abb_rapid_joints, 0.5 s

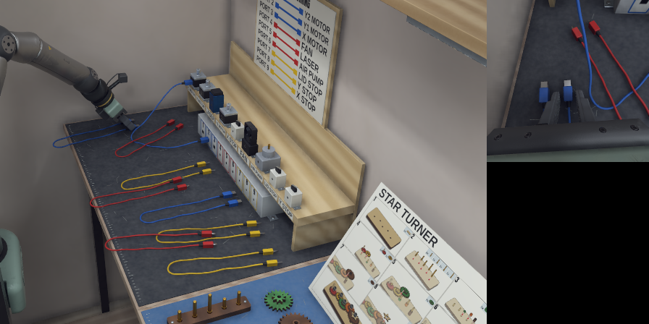R joints 24 39 -20 94 -25 22 61, 507 -469 25, 14 -56 -82, -97 -24 0, 26. Torso joints 434. Camera -1267 -195 1025, 79 -30 -54, -33 -94 4
MoveAbsJ [24.2,39.4,-19.7,94.0,-24.9,22.3,60.5], vmax, fine, tool0;
g_MoveTo 25.7;
Set_torso [434.5];

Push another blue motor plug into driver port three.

MoveAbsJ [24.0,40.0,-20.1,94.3,-25.0,21.4,61.0], vmax, fine, tool0;
g_MoveTo 0.0;
